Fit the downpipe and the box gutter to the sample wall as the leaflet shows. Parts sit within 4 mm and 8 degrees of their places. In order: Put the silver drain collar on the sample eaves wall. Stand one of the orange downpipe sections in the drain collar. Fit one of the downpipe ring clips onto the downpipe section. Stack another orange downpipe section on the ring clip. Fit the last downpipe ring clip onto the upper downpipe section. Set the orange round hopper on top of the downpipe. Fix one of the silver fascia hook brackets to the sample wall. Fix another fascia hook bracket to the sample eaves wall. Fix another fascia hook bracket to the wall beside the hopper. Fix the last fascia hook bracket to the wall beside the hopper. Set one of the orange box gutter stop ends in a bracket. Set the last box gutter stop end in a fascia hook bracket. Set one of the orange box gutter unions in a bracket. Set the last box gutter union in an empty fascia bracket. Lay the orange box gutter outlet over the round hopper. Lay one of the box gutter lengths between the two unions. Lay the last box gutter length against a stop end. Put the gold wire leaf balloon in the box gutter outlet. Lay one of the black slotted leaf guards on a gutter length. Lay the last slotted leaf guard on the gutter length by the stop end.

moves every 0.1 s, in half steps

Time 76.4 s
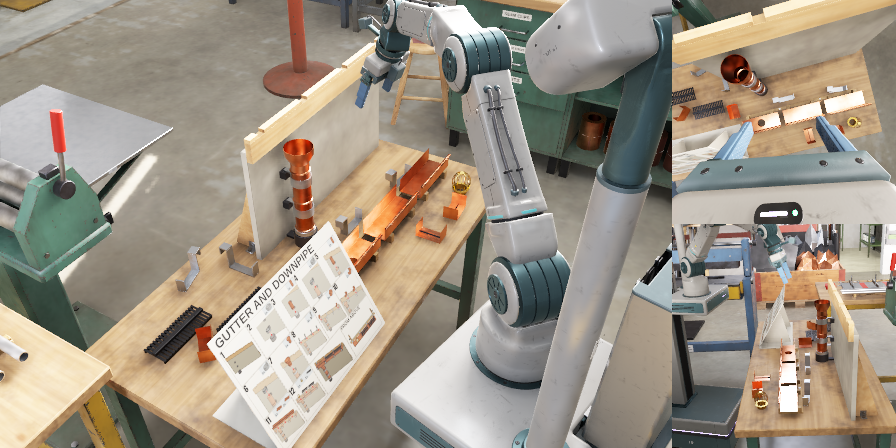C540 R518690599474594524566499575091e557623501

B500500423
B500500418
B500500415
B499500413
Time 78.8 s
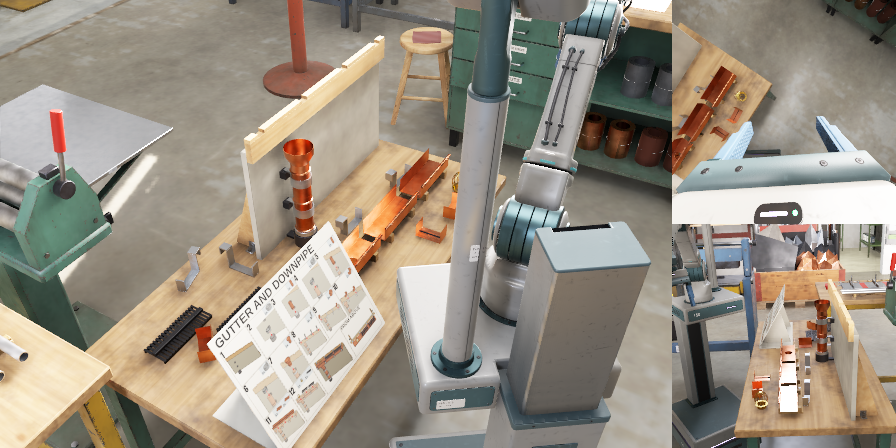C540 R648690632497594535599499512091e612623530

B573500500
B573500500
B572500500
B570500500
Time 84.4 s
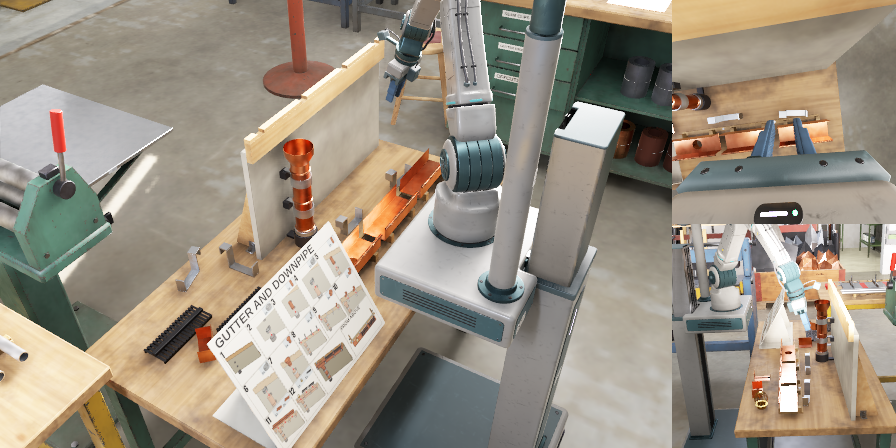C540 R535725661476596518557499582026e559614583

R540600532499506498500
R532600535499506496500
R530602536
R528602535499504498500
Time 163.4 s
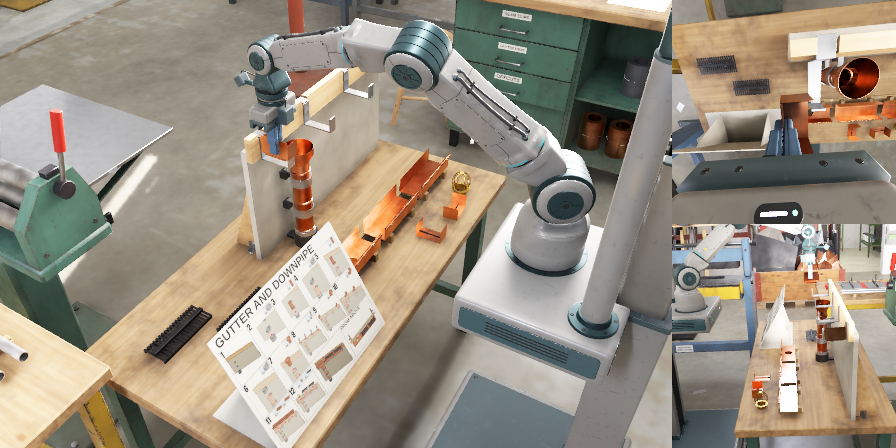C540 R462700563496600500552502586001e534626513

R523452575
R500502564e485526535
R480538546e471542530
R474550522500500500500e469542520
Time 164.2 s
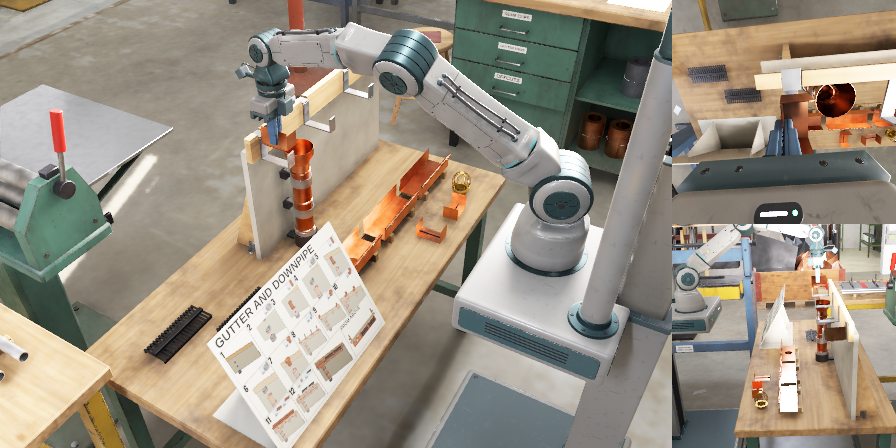C540 R460705576496600500552502586001e530633522

hold
hold
R500502500
R496506501
R494508502
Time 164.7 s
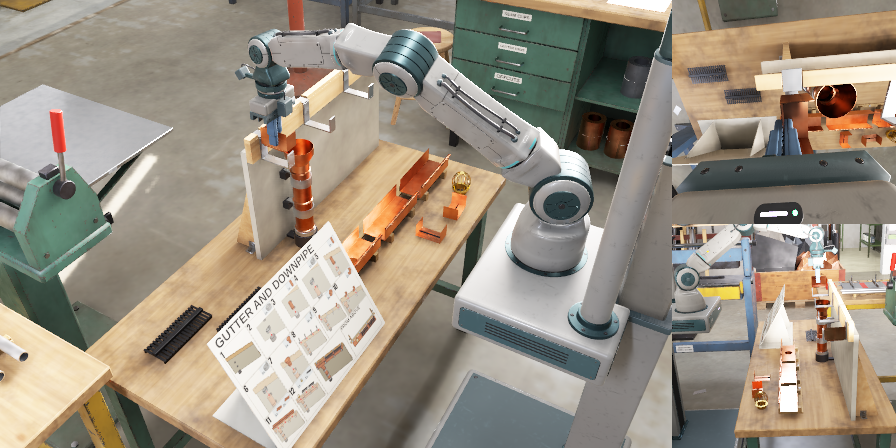C540 R460705576496600500551502586001e530634522

R495508504
R497508503
R496510501
R496510501
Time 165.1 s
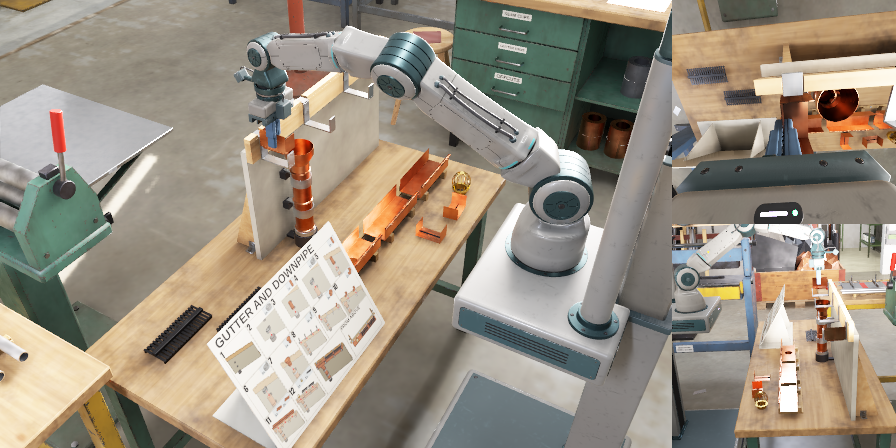C540 R459707576496600500552502586001e529635522

R498510501
R501508502
R500510500
R500510500
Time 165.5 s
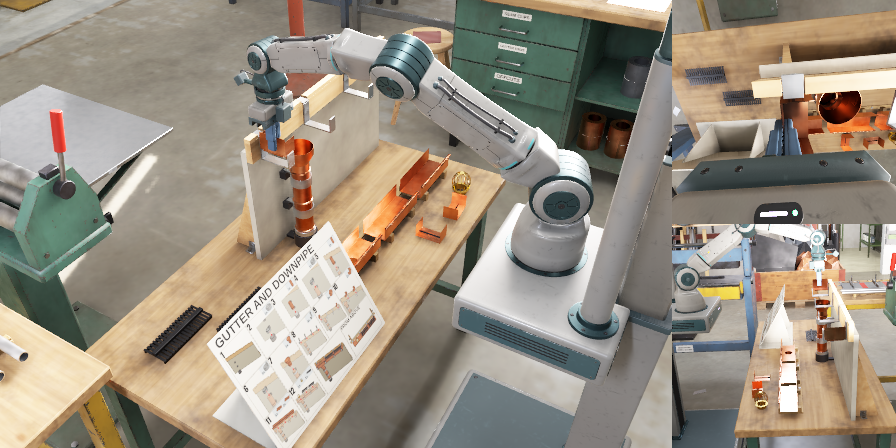C540 R458709576496600500552502586001e528636523

R500512500
R500510500
R500510500498500501500
R500510500
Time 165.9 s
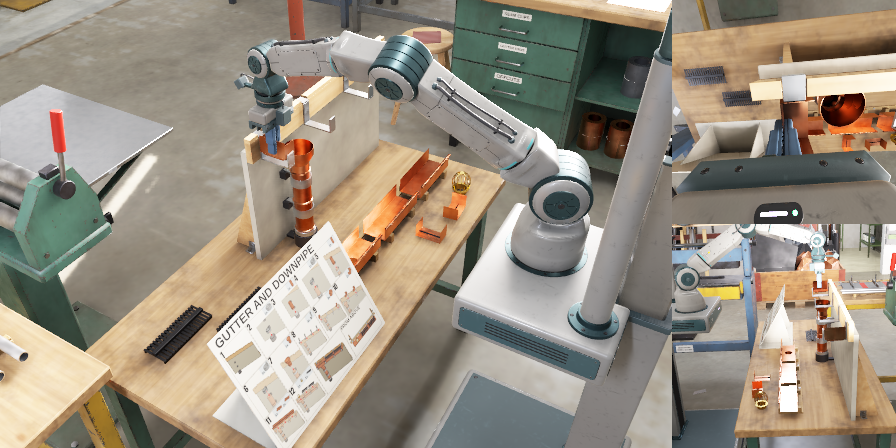C540 R458712576496600500551502586001e528637523

R502512499
R502512499
R500510500
R500510500
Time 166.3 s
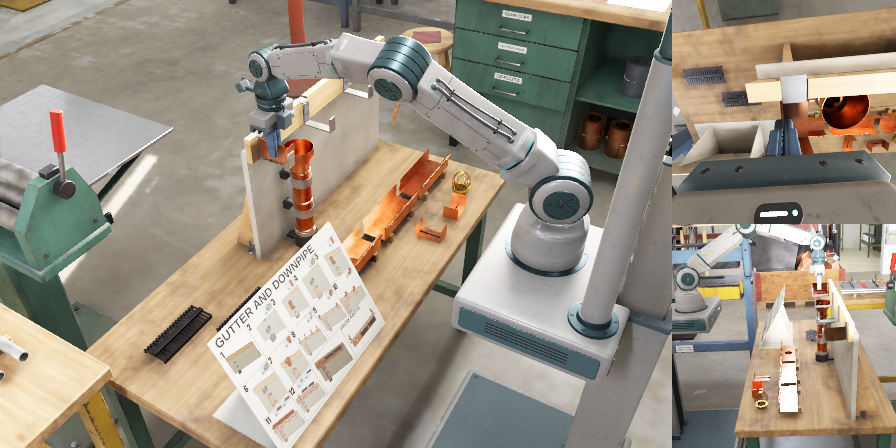C540 R458714576496600499551503586001e527637523

R500510500
R502512499
R502512499
R500510500
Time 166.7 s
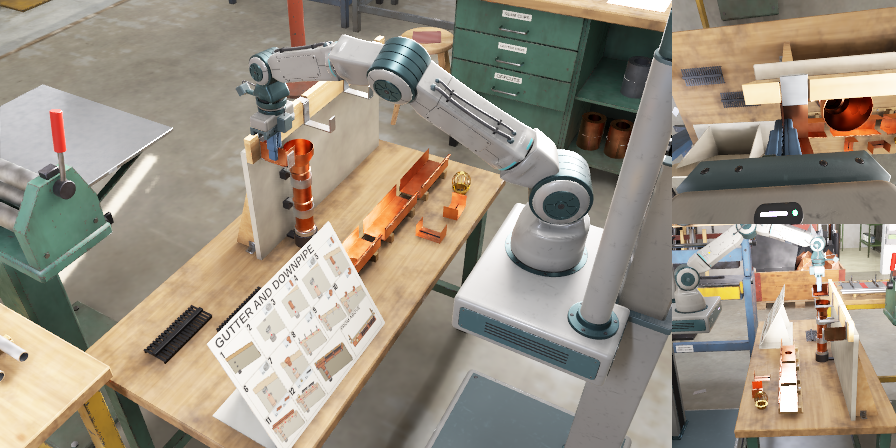C540 R458716576495600500551503586001e527638523

R500512500
R502514499
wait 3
R500500500500500500500
hold
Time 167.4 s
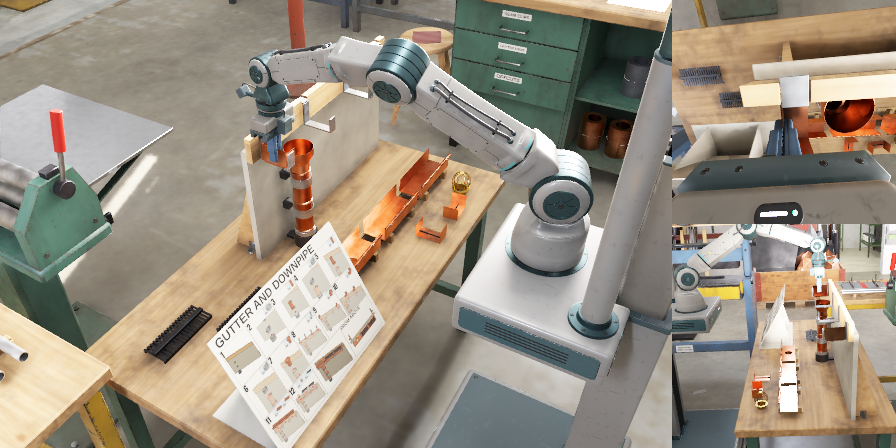C540 R458717576496600500551502586001e527638523

hold
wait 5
R500500500500500500514
hold
hold
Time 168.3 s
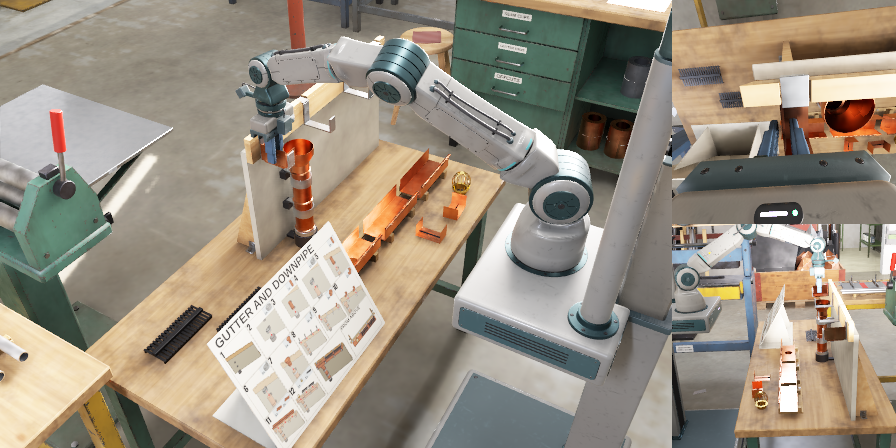C540 R458718576496600500551502586015e527638523

hold
R500496500
R502480499
R503458501
R505438502
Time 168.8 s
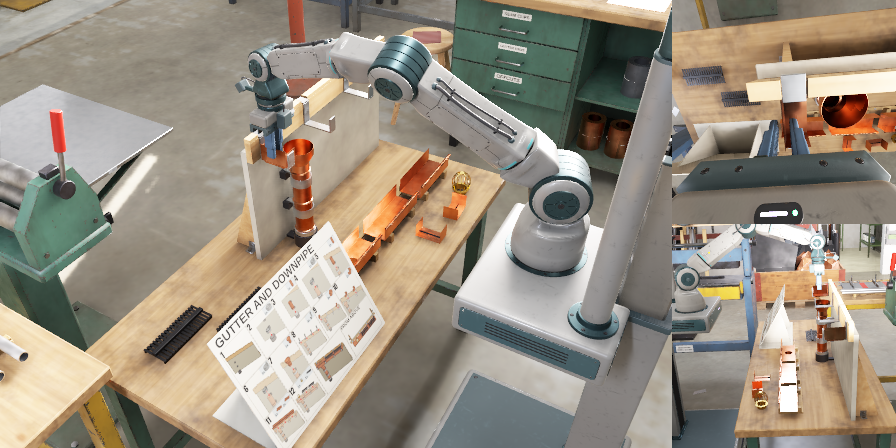C540 R459712576496600500552502586015e528637523

R517432500
R550448497
R585476494
R607508495
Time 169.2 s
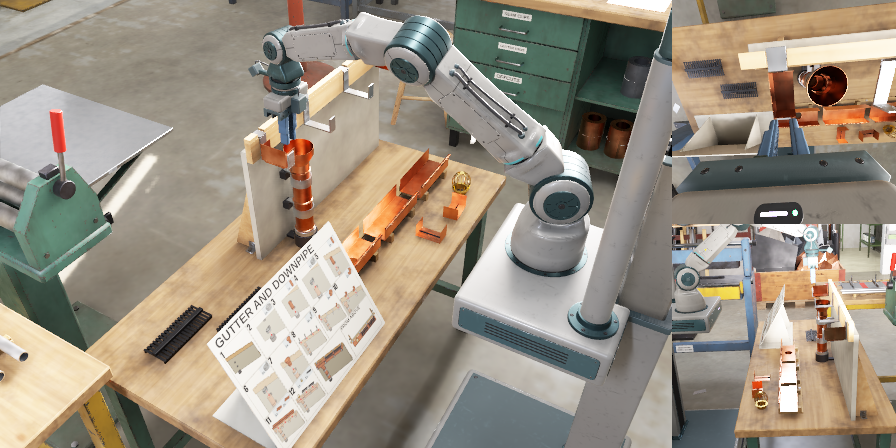C540 R467704576496600500552502586015e535627520

R609532496500500500540
R606550499499500498540e543458484
R605556502501500497540
R603560507501500497519
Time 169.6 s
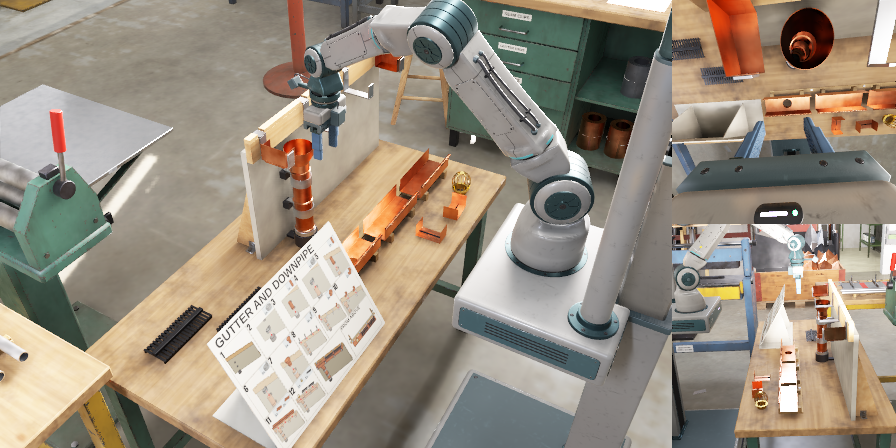C540 R491714576496600500552502586055e545617517

R600562510
R596566518499500498500
R592570519
R590574525501500497500
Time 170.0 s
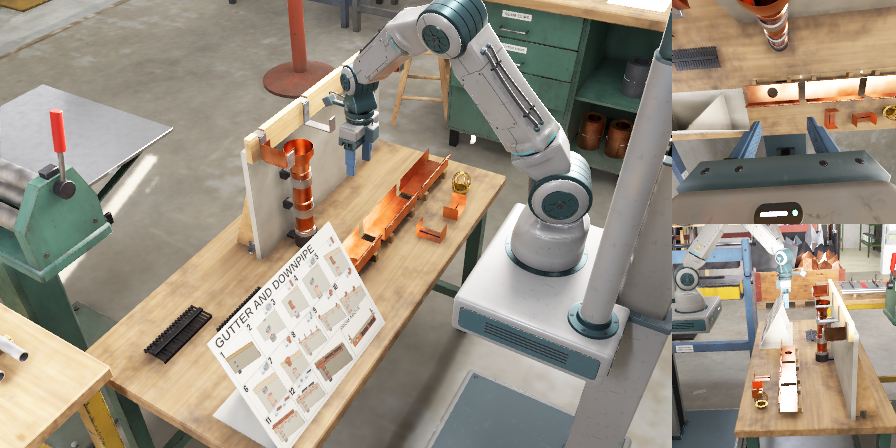C540 R510728579497600500552502586064e549615521

R589574527
R586576530501500497500
R584576531
R584576531e497526561
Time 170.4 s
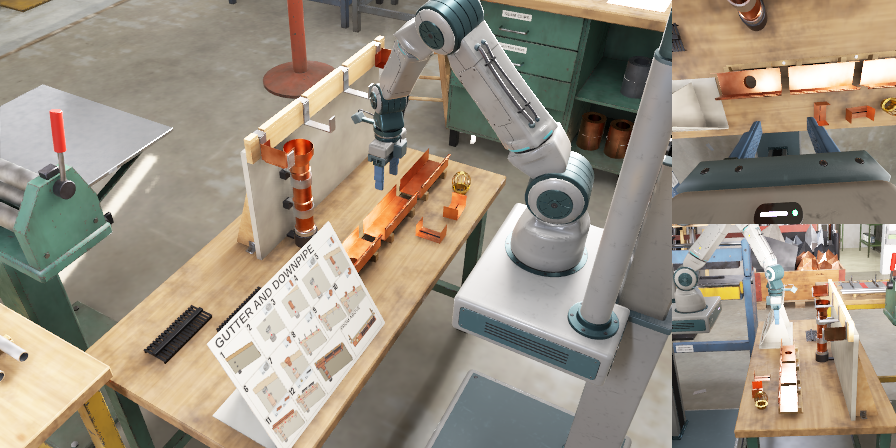C540 R528743585498600501552501586064e549617531

R586576530
R586576530501500497500
R586576530
R585574528
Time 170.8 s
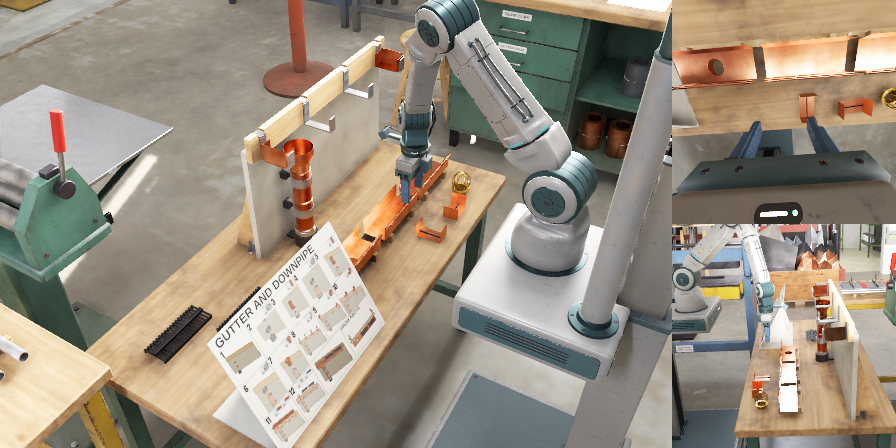C540 R545759591500600501552499586064e551624545

R585576524
R582580521
R575582517
R560580512
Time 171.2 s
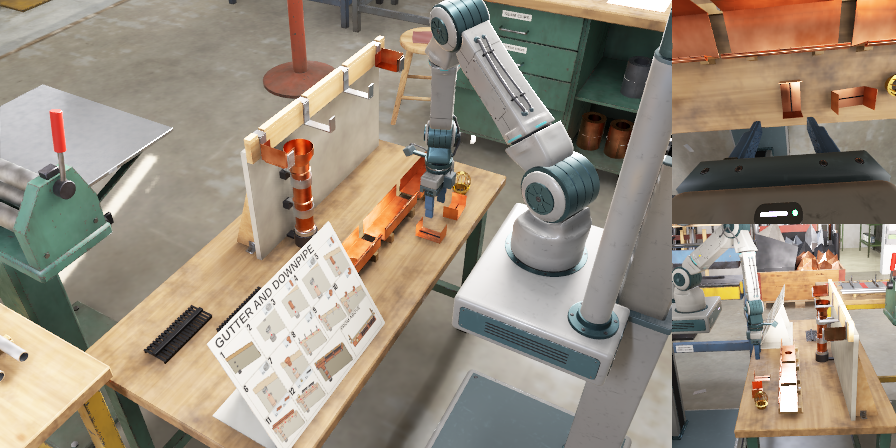C540 R561775595500600501552499586064e560633564

R541572508
R523556504500498500500
R510538503
R500518500
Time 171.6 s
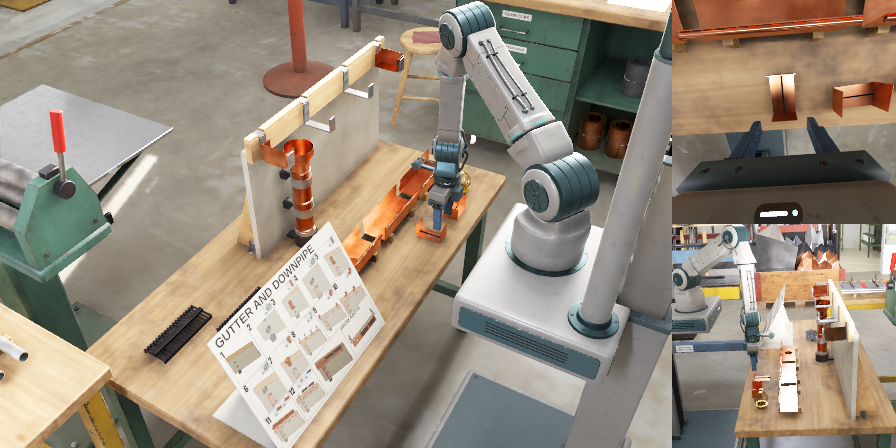C540 R566786596500600501551499586064e566642575

R500506500
hold
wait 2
R500512500
R498526501502502499500
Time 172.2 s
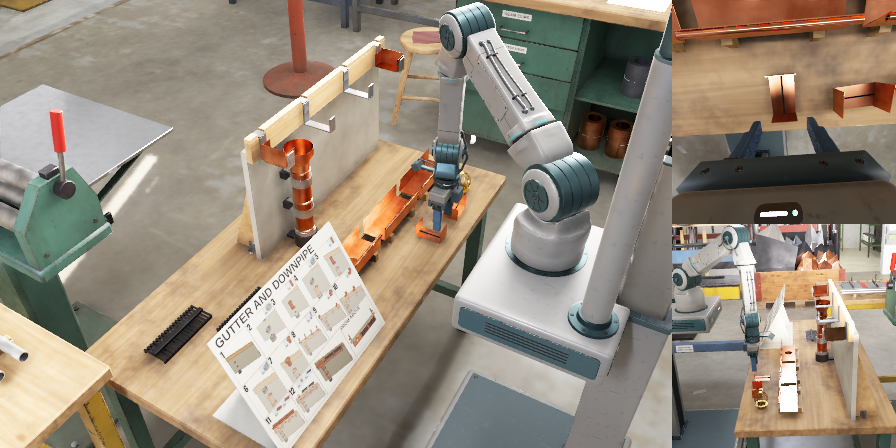C540 R565787596500600501551499586064e566643576

R498544501
R498552501
R500552500
R500546500
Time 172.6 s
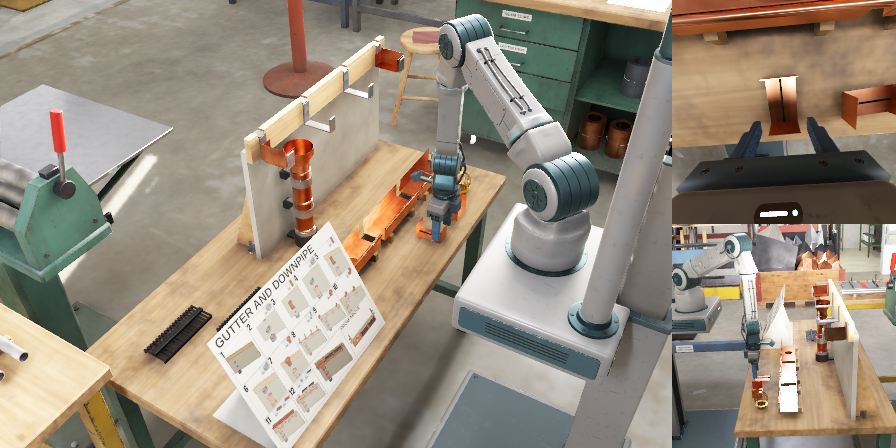C540 R565795597501600502551498586064e567651581

R500534500
R500524500
R500512500
hold
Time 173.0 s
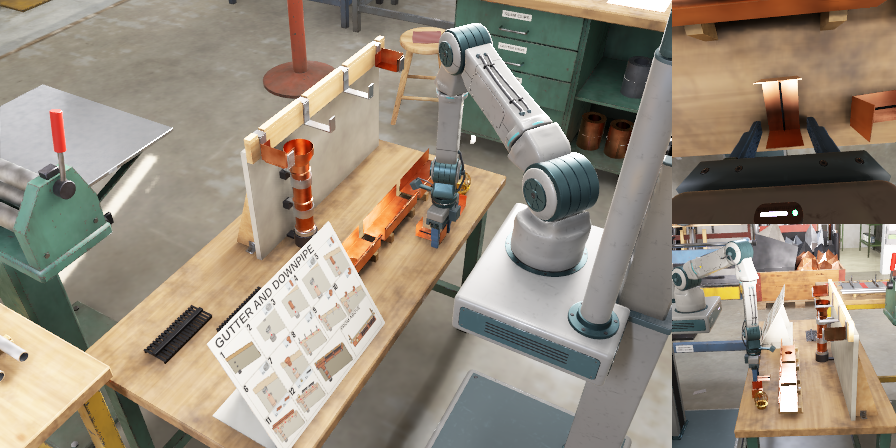C540 R565802597501600502551498586064e568656584

R500500500
R500500500500500500469
hold
hold
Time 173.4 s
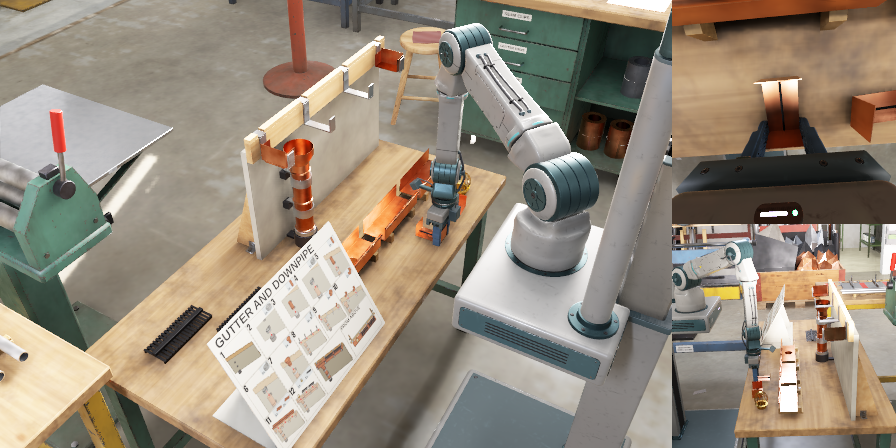C540 R565802597501600502551498586044e568657584

hold
R500498500
R500490500
R500480500
R500466500
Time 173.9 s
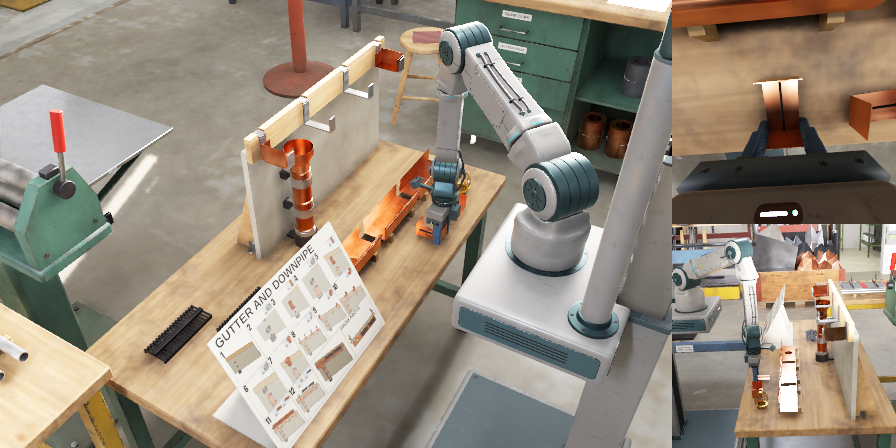C540 R565800597501600502551498586043e568655583

R500460500
R500462500
R500472500
R500484500
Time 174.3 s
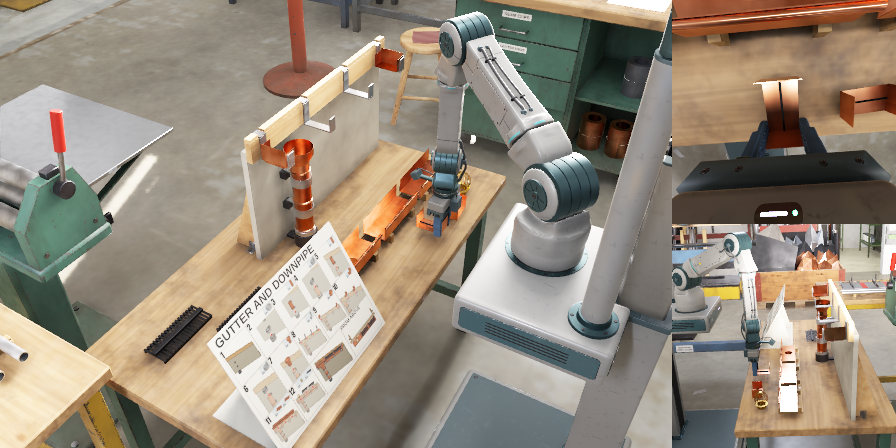C540 R565794597501600502552498586043e567648580

hold
hold
hold
R498480501
R494458502
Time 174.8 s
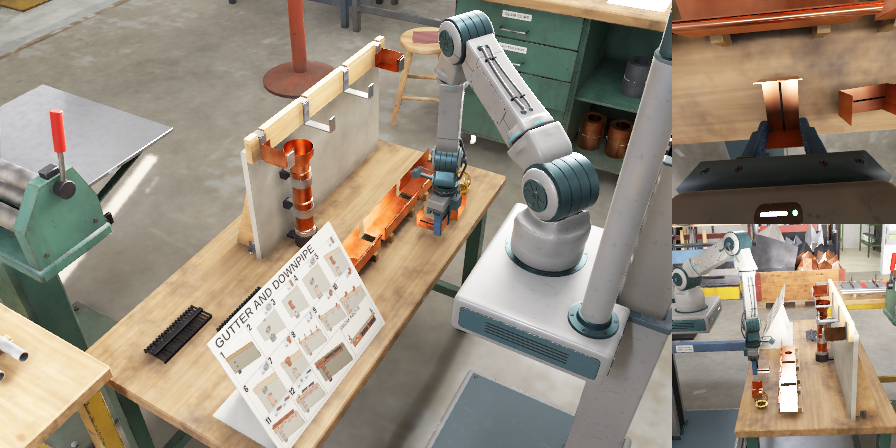C540 R565792597501600502552498586043e567647579

R482434504e466448447
R472422504e454442432
R456410508e448438417
R450406508
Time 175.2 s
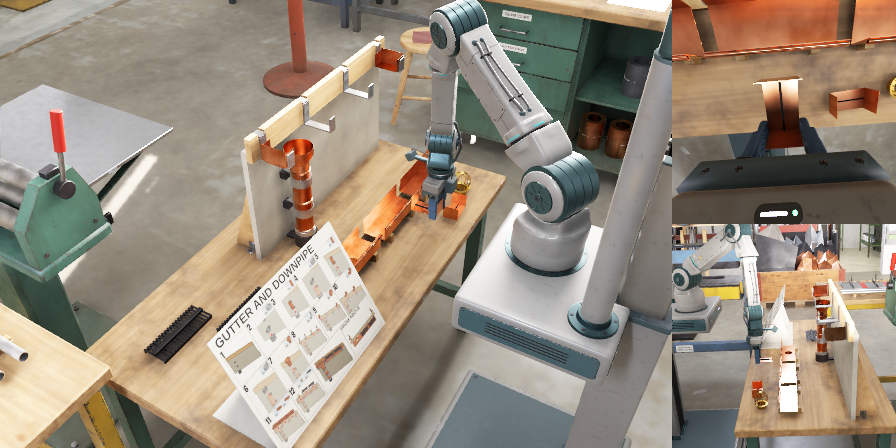C540 R560776598500600502552498586043e559635566

R445404507
R444404505502500499500
R448400502
R452400496
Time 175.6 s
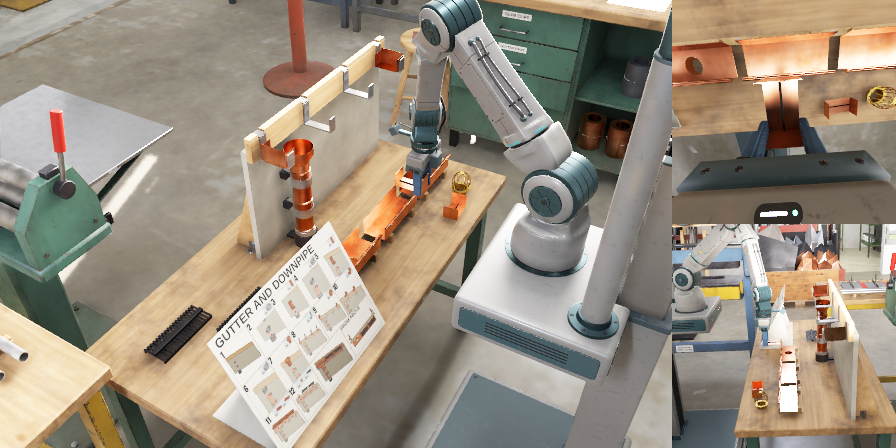C540 R549756598500600503552498586043e553625549

R454398496500502500500
R454400496
R449400500
R444404504501500502500
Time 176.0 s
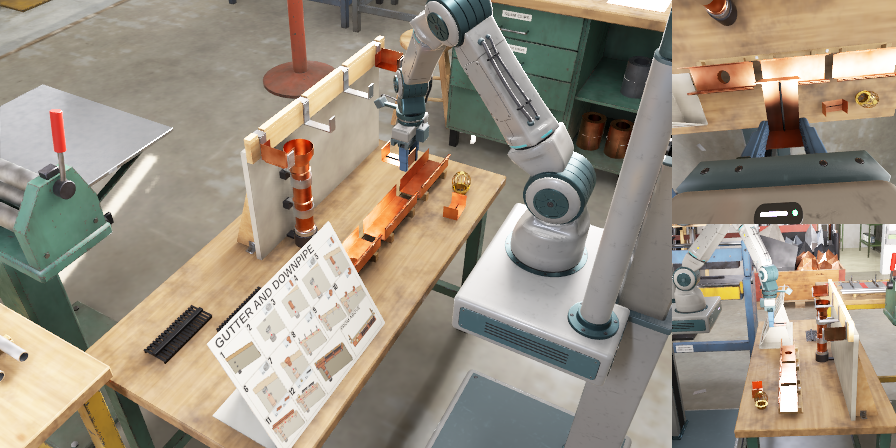C540 R539736597500600503552498585043e554616535

R435410509
R429416515e492494471
R421424523
R417432528
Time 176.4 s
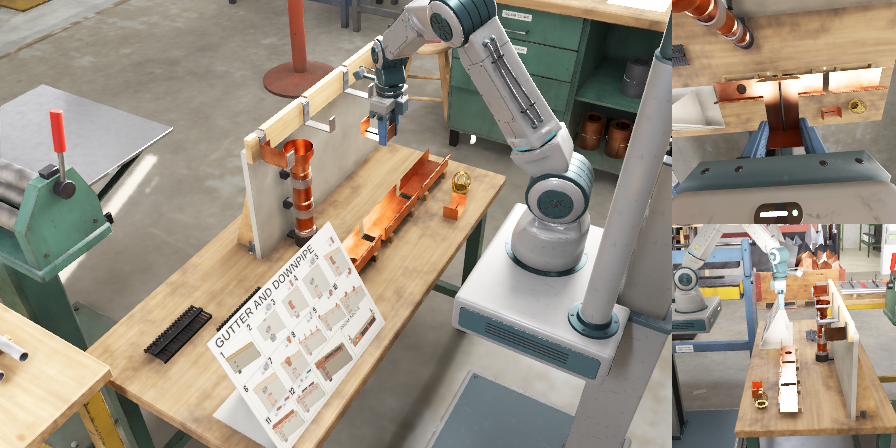C540 R525718600499600503553498585043e554614529

R412442532
R409448536501500502500
R404458540
R406470541
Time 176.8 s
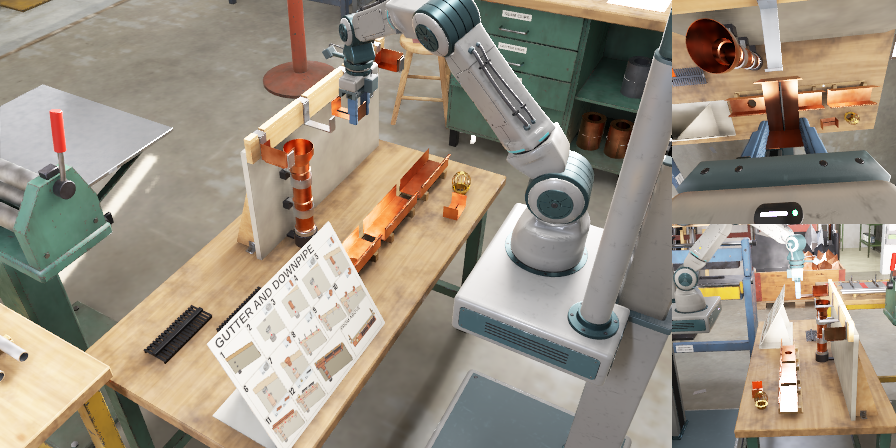C540 R507707607499600503552498585043e547620533

R416490539
R430506534
R451518524
R472520517
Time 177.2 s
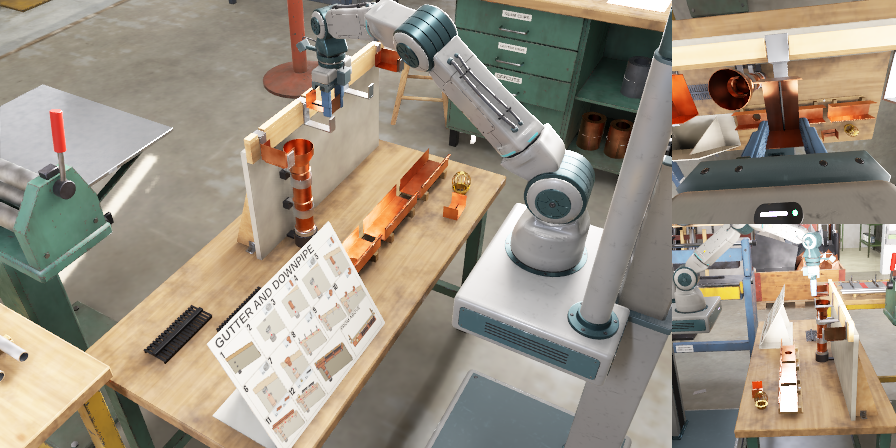C540 R493707614499600503552498585043e540631540

R489514506
hold
hold
hold
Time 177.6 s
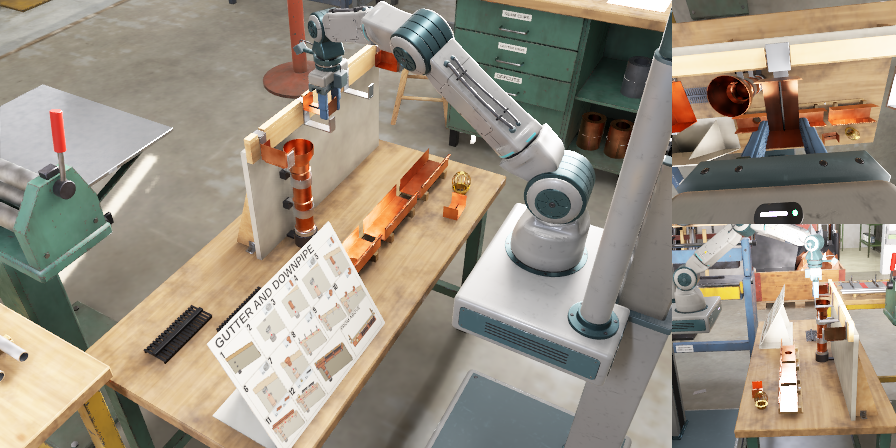C540 R491709615499600503552498585043e539632541

hold
R498502501
R497506503
R495508504
R495510504502502499500
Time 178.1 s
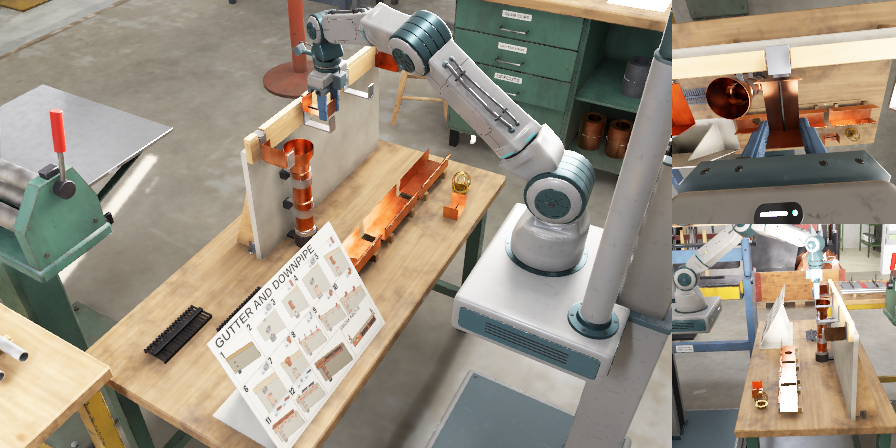C540 R491710615499600503552498585043e538633542

R497508503
R497508503
R497508503
R499510503
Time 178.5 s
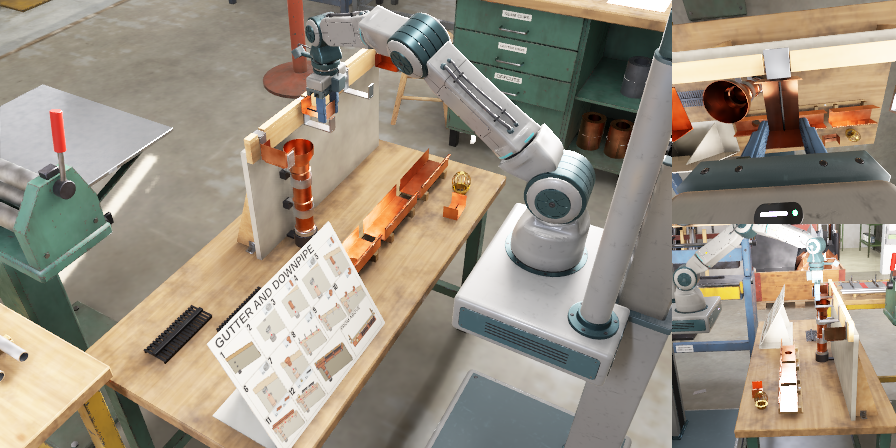C540 R490712616499600504553497585043e538634542

R500510500
R500510500
R500512500e494506496
R500512500e492506496
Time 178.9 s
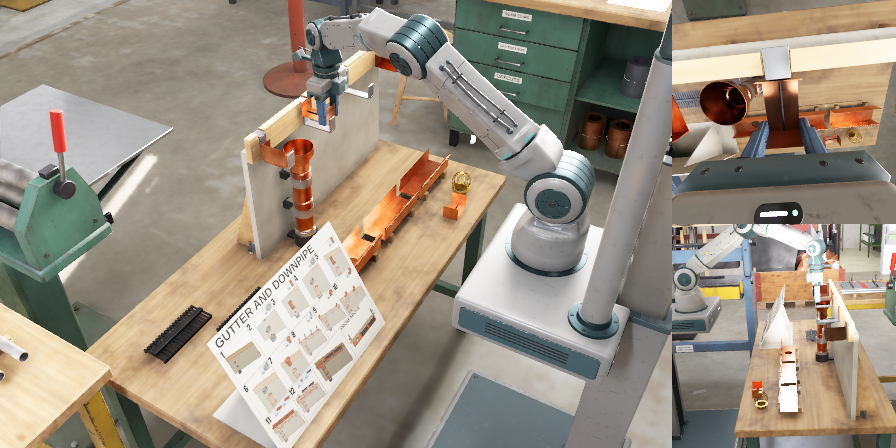C540 R490714616499600504553497585043e537635542

R500512500
R500510500
R500510500
R500510500
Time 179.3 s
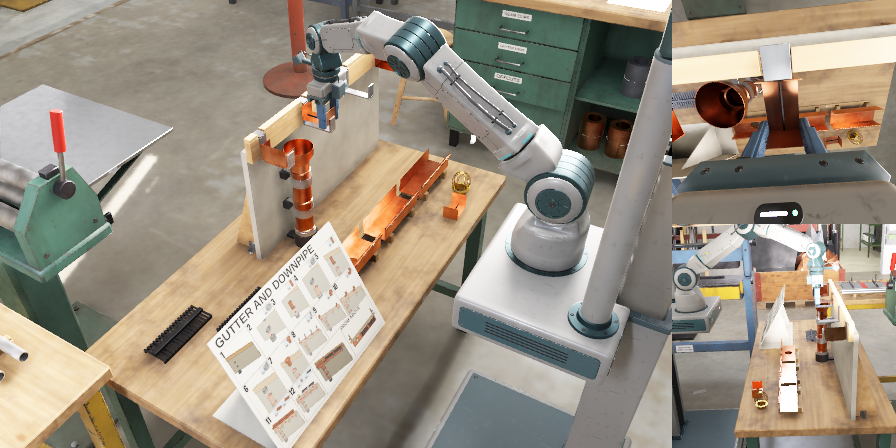C540 R490717616499600504553497585043e536636542

R500510500
R500510500
R500510500
R500512500
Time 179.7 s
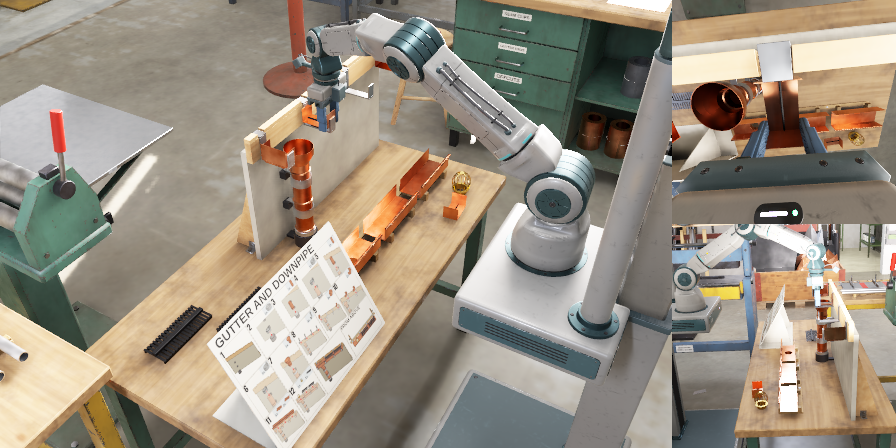C540 R490719616499600504553497585043e536637542

R500512500
R500512500
R500510500
R502508499
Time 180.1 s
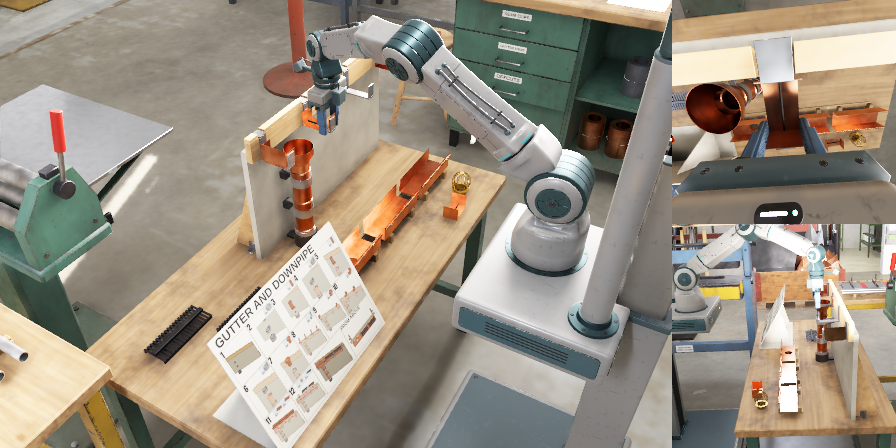C540 R490721616499600504553497585043e535638543

R500506500
hold
R500504500
hold
hold
R500500500
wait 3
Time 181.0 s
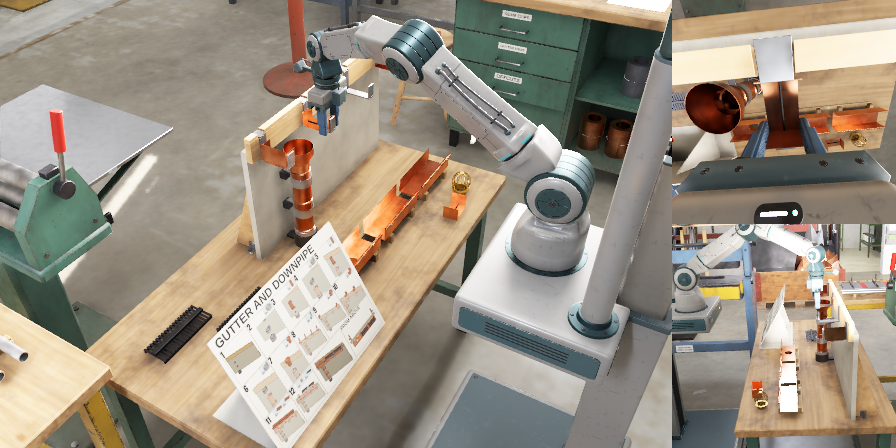C540 R490721616499600504553497585043e535638543

R500500500500500500514
hold
hold
hold
R500494500
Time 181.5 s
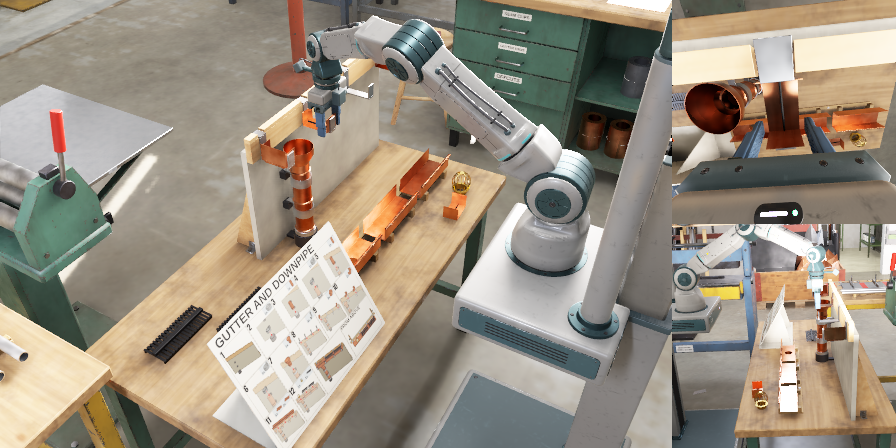C540 R490721616499600504553497585057e535638543

R500476500
R500458500
R501442497
R509438497500502500500
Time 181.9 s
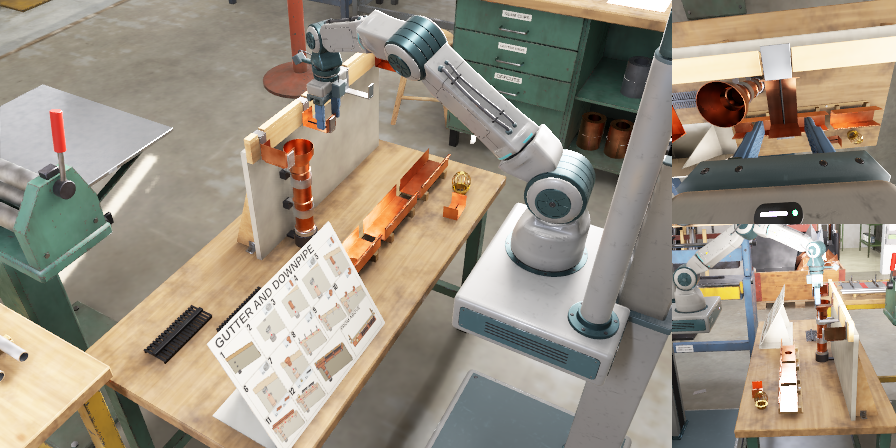C540 R490714616499600504553497585057e537635542

R527438499500504500500
R549460501501510502500
R573504503501520504500
R586546503504530505507
